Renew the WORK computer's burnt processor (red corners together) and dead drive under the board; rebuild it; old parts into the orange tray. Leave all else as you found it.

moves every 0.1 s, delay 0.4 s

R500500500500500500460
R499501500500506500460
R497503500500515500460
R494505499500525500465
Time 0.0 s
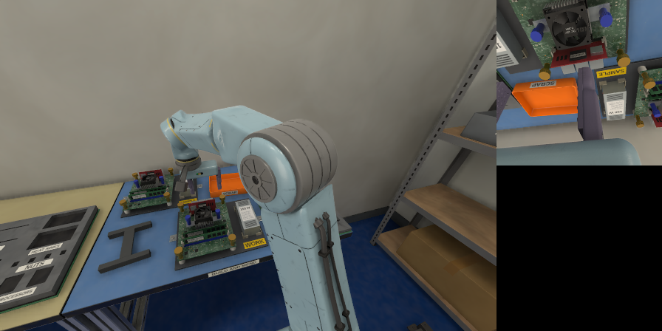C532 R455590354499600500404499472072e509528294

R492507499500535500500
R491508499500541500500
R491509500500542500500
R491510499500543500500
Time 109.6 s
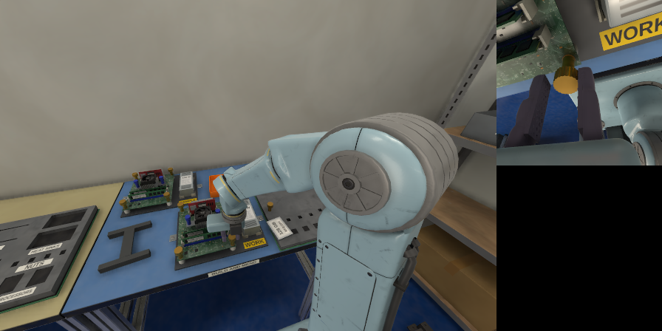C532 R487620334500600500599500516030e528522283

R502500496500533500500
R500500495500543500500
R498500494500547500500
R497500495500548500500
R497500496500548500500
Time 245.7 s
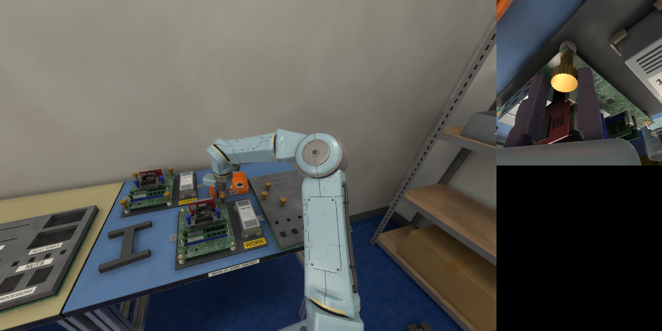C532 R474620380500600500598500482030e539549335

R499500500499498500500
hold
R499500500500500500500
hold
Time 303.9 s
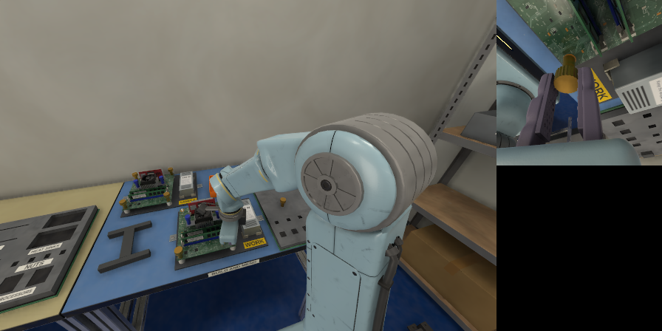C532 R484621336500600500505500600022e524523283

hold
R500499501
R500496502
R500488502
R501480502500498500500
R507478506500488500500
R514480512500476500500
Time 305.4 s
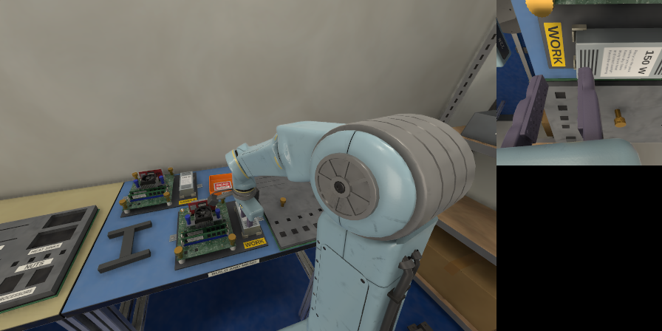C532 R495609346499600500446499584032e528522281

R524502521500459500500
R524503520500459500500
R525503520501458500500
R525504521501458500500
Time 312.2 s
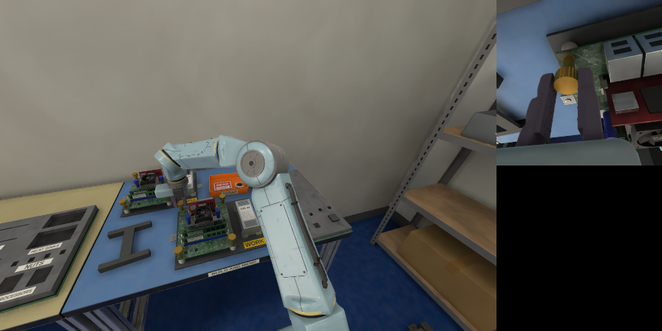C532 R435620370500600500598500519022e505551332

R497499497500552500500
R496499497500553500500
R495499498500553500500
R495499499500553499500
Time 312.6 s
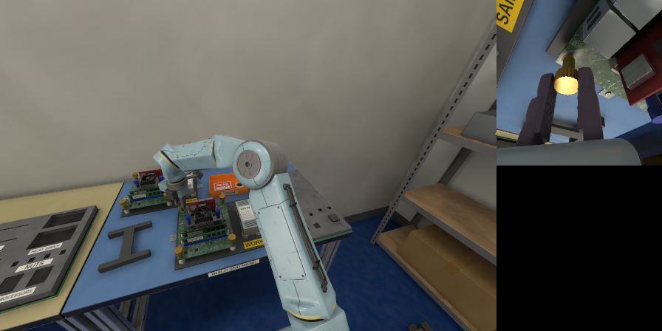C532 R435620368499600499586500449022e503549329

R495499500500553499500
R495499501500552500500
R496499502500552500500
R496499503500553500500
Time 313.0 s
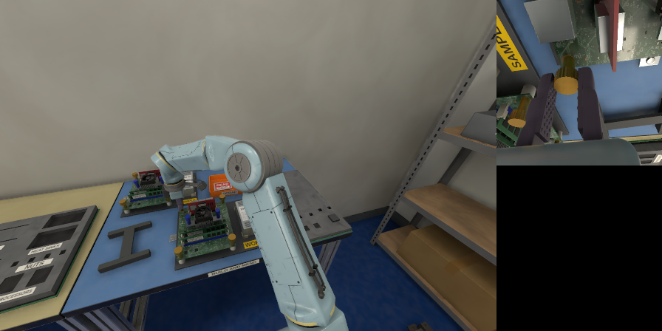C532 R433620367499600500523500403022e499547324

R497499504500554500500e490502496
R497499505500555500500
R499499505500555500500
R500499506500555500500
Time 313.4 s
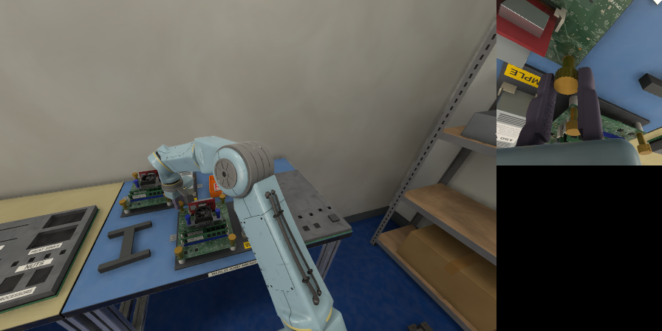C532 R431620367499600500446499416022e494546320

R501499506499555500500
R502499505499555500500
R503499505500555500500
R504499504500554499500
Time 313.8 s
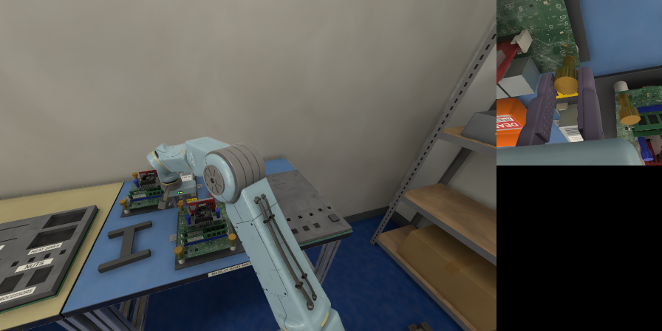C532 R430620369499600500401499483022e490547317

R505499503500555499500
R505499502500555500500
R506499501500556500500
R506499500500555500500
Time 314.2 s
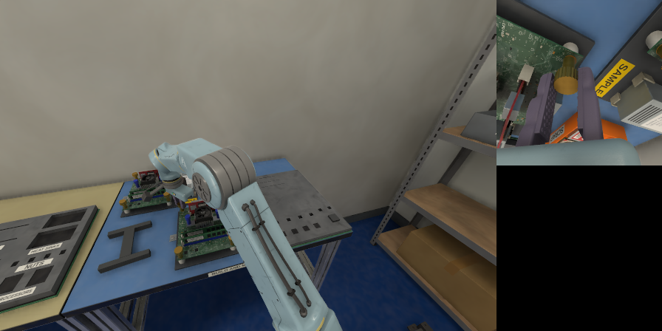C532 R430620371499600500422499562022e485547314

R506499499500555500500
R505499498500556500500e493499491
R505499497499555500500
R504499497499551500500
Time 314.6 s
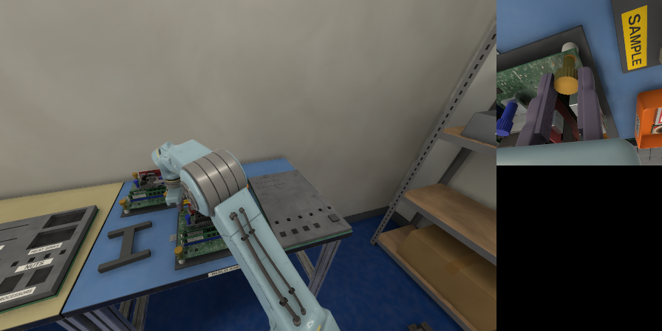C532 R432620372499600500495500600022e481548310

R503499497500542500500
R502499498500529500500
R501499499500514500500e494502494
hold
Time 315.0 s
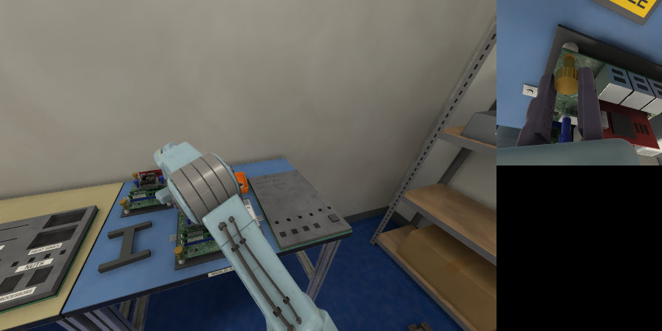C532 R434620371499600500570501571022e478547306

hold
R500500500500500500500
hold
hold
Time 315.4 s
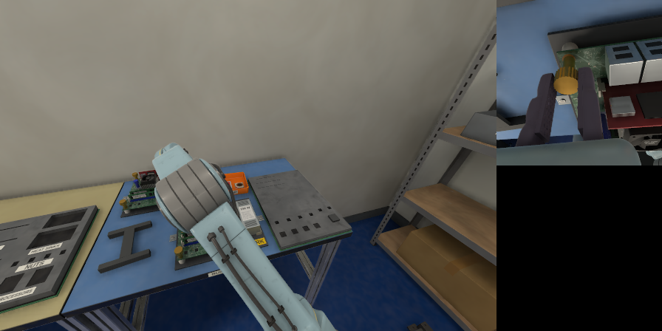C532 R435620370499600500595501533022e474548302

hold
hold
R500500500500500500510
R500500500500500500507
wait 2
R501500501500493500500
R501499503500482500500
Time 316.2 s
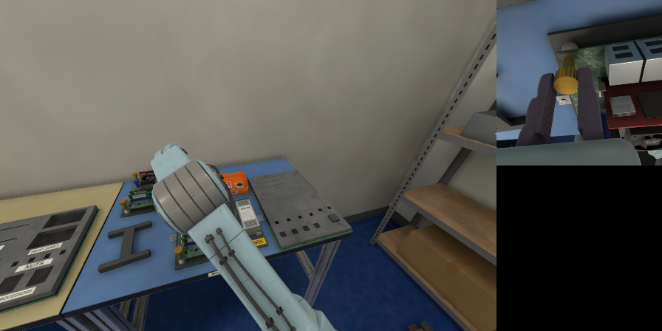C532 R435620370499600500595501532023e474548302

R500499504500469500500
R498499504500455500500
R496499505500447500500
R494500504500445500500
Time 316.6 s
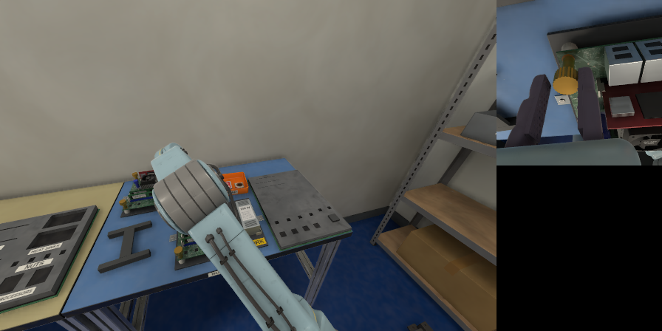C532 R435620371499600500593501536029e474548302

R493500502500445500500
R494500500500444500500
R494500499500444500500
R493500498500444500500
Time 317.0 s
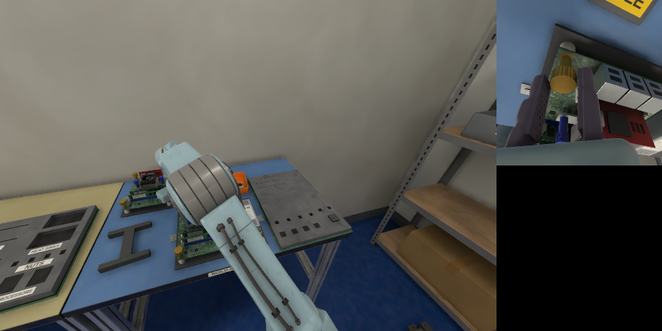C532 R435620372499600500553501585029e478548307

R494500497500444500500
R495500496500444500500
R496500495500444500500
R498500494500444500500
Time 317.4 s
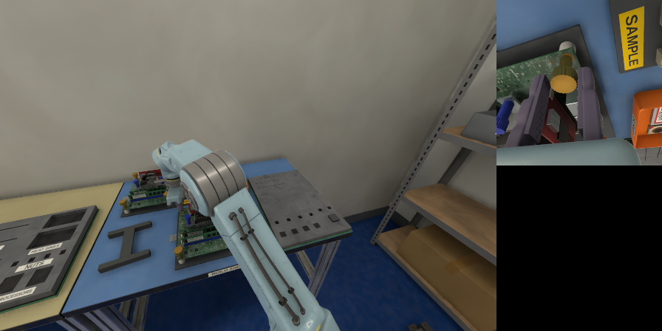C532 R432620373499600500472500596029e482548312

R499500493500444500500
R500500493500445500500
R501500493500444500500
R503500494500445500500
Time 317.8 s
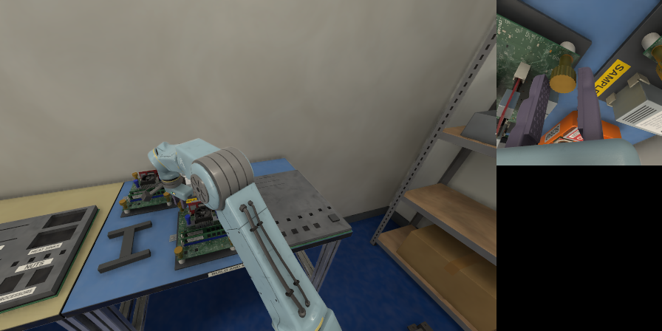C532 R429620371499600500409499542029e485548315

R504500495501445500500
R505500496501446500500
R506500497500447500500
R506500498500447500500
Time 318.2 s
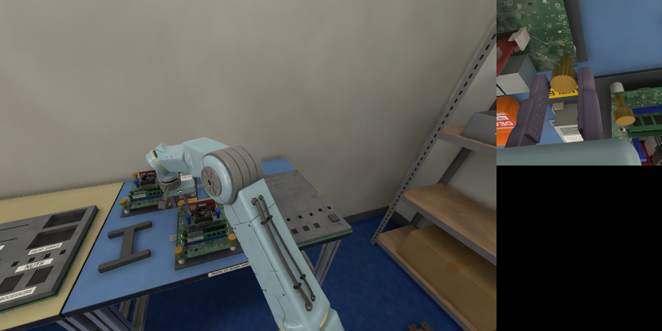C532 R429620368499600500409499459029e490547318

R507500499500448500500e515501511
R507500501500446500500
R507500503500447500500
R505500503500448500500
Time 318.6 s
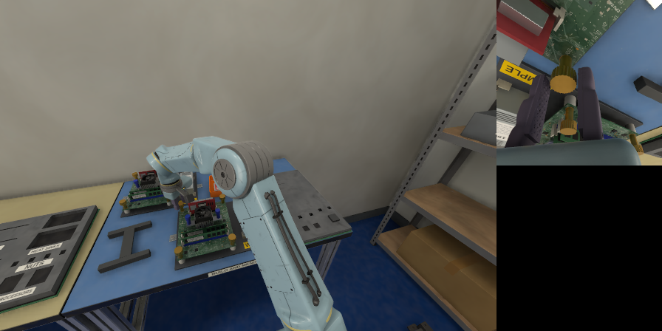C532 R432620366499600500469500405029e495546320

R504500504500449500500
R503500505500449500500
R503500505500450500500
R502501506500450500500
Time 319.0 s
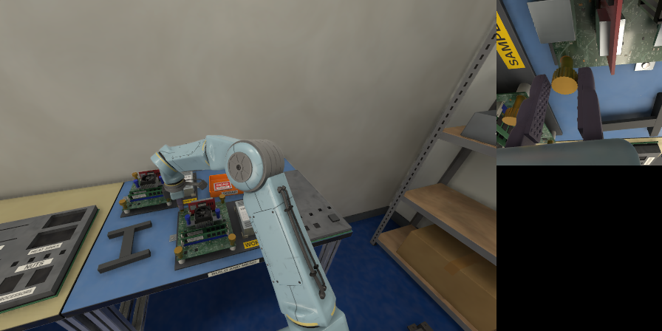C532 R435620366499600500547500412029e501546325

R500500506500451500500
R499500505500456500500
R497500503500465500500
R497500501500477500489
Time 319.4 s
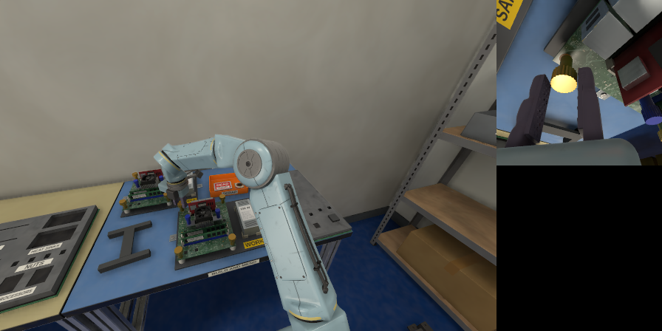C532 R436620368500600500596501471029e505549329

R498500500500490500500
hold
hold
hold
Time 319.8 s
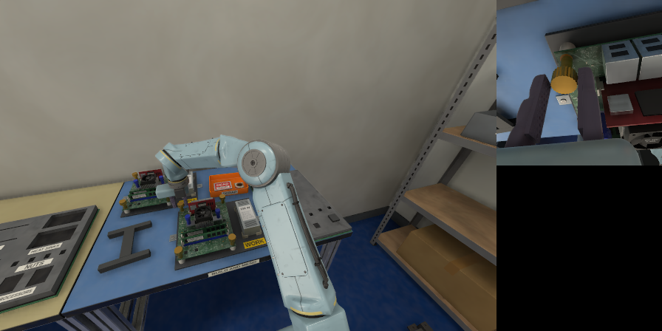C532 R436620370499600500594500535029e506551333

R500500501499500500494
hold
R500500501500500500500
hold
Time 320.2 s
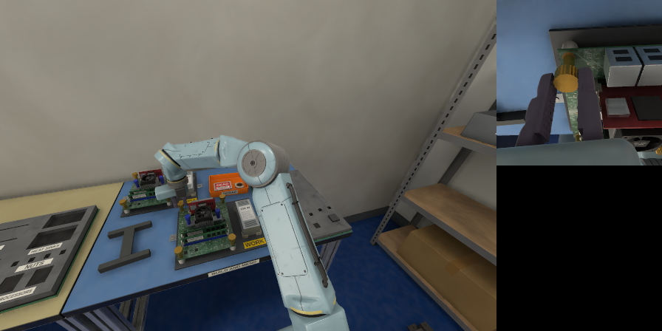C532 R435620370499600500590500543022e506552333

hold
R500500500500512500500
R501500498500526500500
R500501497500538500500
R500501496500546500500e497495493
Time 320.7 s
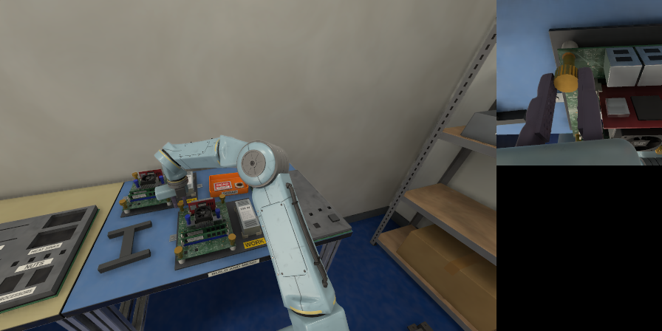C532 R435620370500600500590500544022e506552333

R499501496500550500500e496494492
R499500496500551500500e494494491
R498500497500551500500
R497501497500551500500
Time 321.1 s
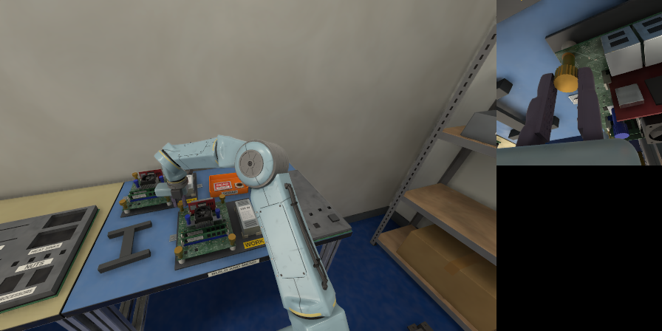C532 R435620369499600500600501501022e505551331

R497501498500552499500
R496501499500551499500
R496501499500551499500
R496501500500553499500
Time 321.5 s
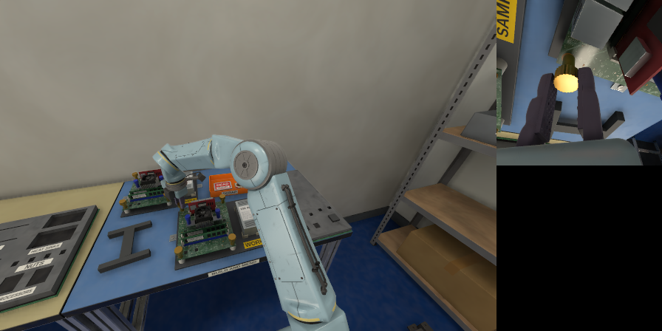C532 R435620367499600500572500431022e503548327

R496501501500554499500
R496501502500554500500
R497501503500553500500
R497501504500553500500
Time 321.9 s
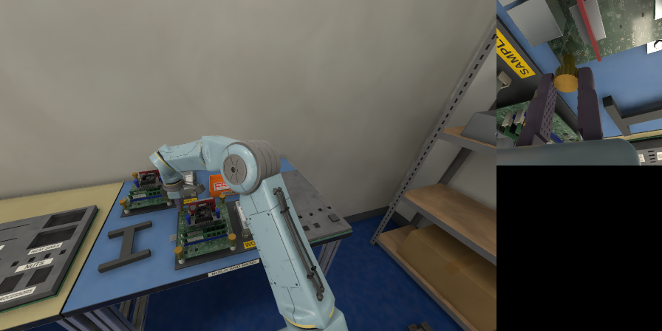C532 R433620367499600500503500400022e498546323

R498501504499554500500
R499501505499555500500
R500501505499556500500
R501501505499556500500
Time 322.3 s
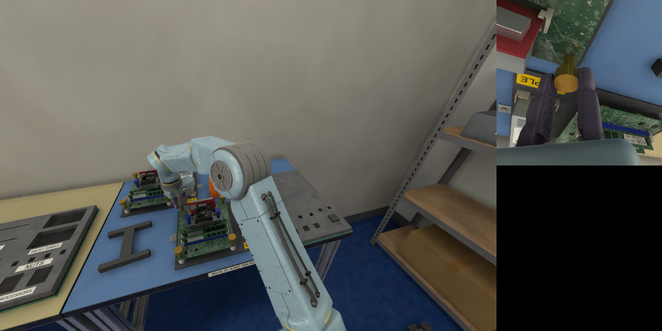C532 R431620368499600500429499429022e493546319

R502501505499556500500e492502496
R503501504500556500500e493501496
R503501504500557500500
R504501503500556500500
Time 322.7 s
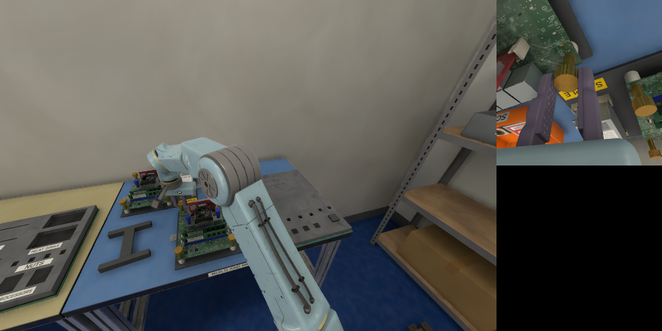C532 R430620370499600500400499506022e488547316

R505501502500555500500
R505501501500556500500
R505501500500555500500
R505501499500555500500
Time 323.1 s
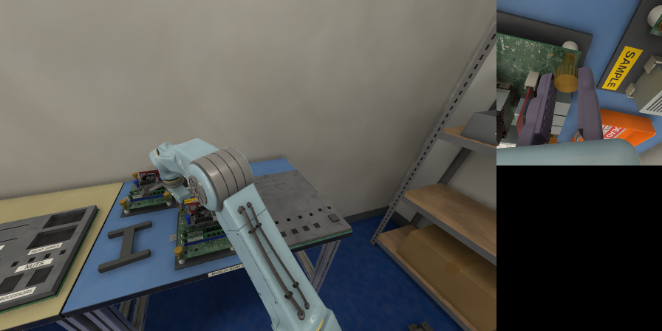C532 R431620372499600500439499579022e484548314

R505501498499556500500
R504501498499556500500
R503501497500555500500
R502501497500546500500
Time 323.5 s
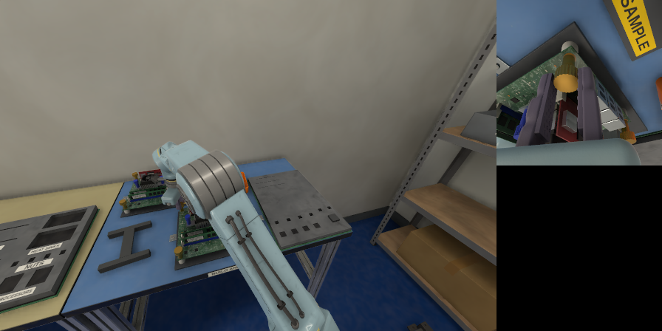C532 R433620372499600500520500598022e480548309

R501501498500534500500
R501500499500518500500
hold
hold
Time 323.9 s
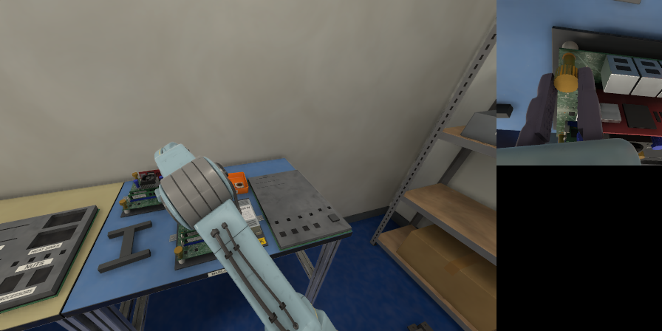C532 R435620371499600500585501552022e476548304

R500500501500500500510
R500500501500500500507
hold
hold
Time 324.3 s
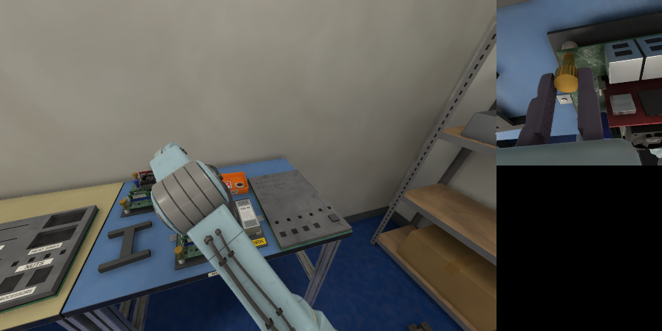C532 R435620370499600500595501531022e474548302

R500500500500499500500
R501500501500490500500
R501500503500478500500
R500500505500465500500
